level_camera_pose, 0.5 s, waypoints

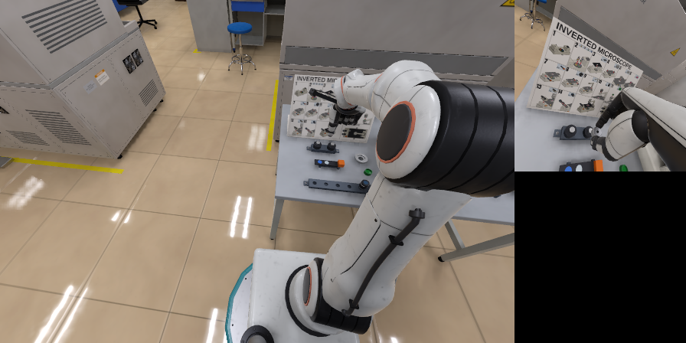R 327 549 632, 0 100 0, 57 0 82, 7, tips 21 48 176, 22 88 178, 9 64 89, -15 61 79, -31 59 72. Base. Camera 1435, 0 80 60, 100 0 0
R582637408500600500557500582007t500500500i500500500m500500500r500500500l500500500 B500500500

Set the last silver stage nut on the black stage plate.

R581637408500600500557500582000t501512496i502488496r500500499l501500500 B517443501
